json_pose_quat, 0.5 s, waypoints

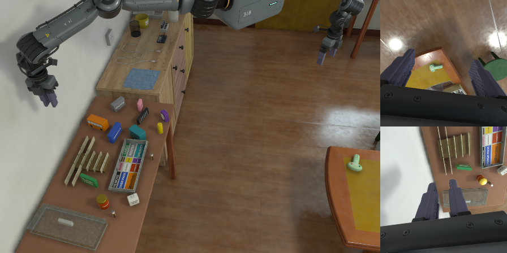R -100 -860 1079, 0 1 -100, 67 74 0, 22. L 187 399 937, 0 0 -100, -14 99 0, 94. Base. Camera 993 -909 1974, -57 35 -74, 55 84 -2
{"right": {"position": [-0.100, -0.860, 1.079], "rotation": [0.002, -0.360, -0.933, -0.002], "gripper": 0.022}, "left": {"position": [0.187, 0.399, 0.937], "rotation": [0.000, 0.071, -0.997, 0.001], "gripper": 0.094}, "base": [0.000, 0.000, 0.000]}

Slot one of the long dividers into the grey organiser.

{"right": {"position": [-0.101, -0.860, 0.960], "rotation": [0.003, -0.361, -0.933, -0.002]}, "left": {"position": [0.187, 0.399, 0.817]}}
